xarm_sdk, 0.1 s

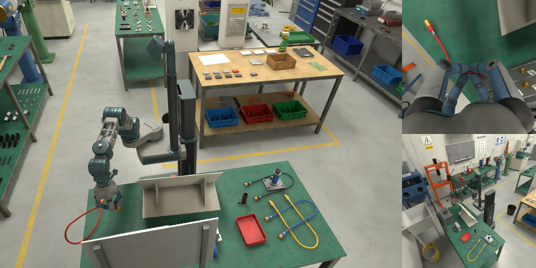R 305 553 153, 1 6 -100, -32 95 5, 14, tips 0 -16 156, 17 0 157, 0 17 157, -15 0 156. Base. Camera 79 1365 1271, -19 -73 -66, -98 22 4
arm.set_servo_cartesian([305.3, 553.0, 152.9, 176.9, 1.5, -161.5])
arm.set_gripper_position(75)
arm.move_thumb(0.0, -15.8, 156.2)
arm.move_index(17.5, 0.0, 157.1)
arm.move_middle(0.0, 17.4, 157.0)
arm.move_ring(-15.1, 0.0, 156.0)
base.move(0.0, 0.0, 0.0)

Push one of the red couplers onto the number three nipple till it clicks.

arm.set_servo_cartesian([294.4, 562.9, 167.7, 177.0, 0.8, -174.0])
arm.set_gripper_position(0)
arm.move_thumb(0.0, -4.1, 150.4)
arm.move_index(-3.3, 0.0, 146.0)
arm.move_middle(0.0, -3.3, 145.9)
arm.move_ring(2.5, 0.0, 146.2)
base.move(0.1, 0.0, 0.0)
